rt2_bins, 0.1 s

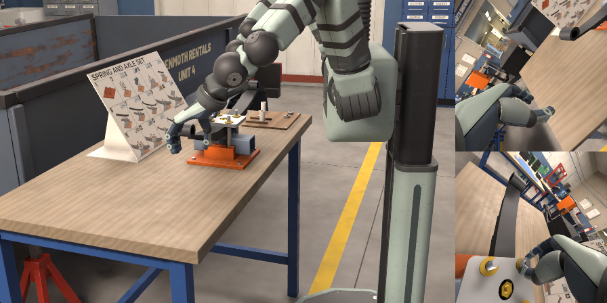R 456 -64 945, 2 2 -100, 83 55 3, 6, tips 12 27 104, 14 53 105, 6 38 52, -9 36 47. L 433 380 998, 0 0 -100, -97 25 0, 40, tips 37 -22 103, 17 -75 105, 6 -75 107, -11 -74 102. Base. Camera 232 1479 1388, 11 -93 -34, -99 -10 -3

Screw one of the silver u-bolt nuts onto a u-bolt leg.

0 128 128 128 128 130 88 255 128 128 128 128 128 128 128 128 128 128 128 128 128 128 128 128 128 128 129 128 128 128 128 128 128 128 128 128 128 128 128 128 128 128
